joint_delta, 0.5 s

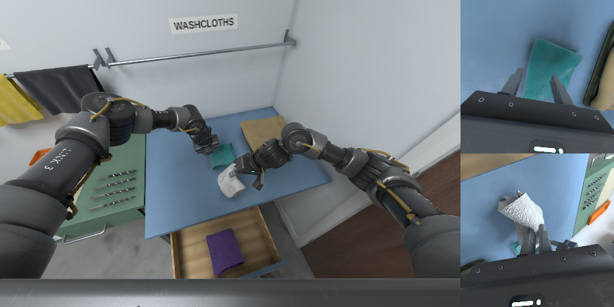R joints 57 26 -67 107 -65 -21 140, 485 -14 941, 13 59 -80, -26 80 54, 8. L joints 85 9 -118 68 -46 -9 -13, 666 92 870, 34 -11 -93, 24 -95 20, 56. Torso joints 813. Base. Head 0 50. Camera 127 -1 1504, 64 0 -77, 0 -100 0

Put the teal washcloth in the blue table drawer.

R500500500500500500502496 L483493494477512501485499 B500500500 E501500
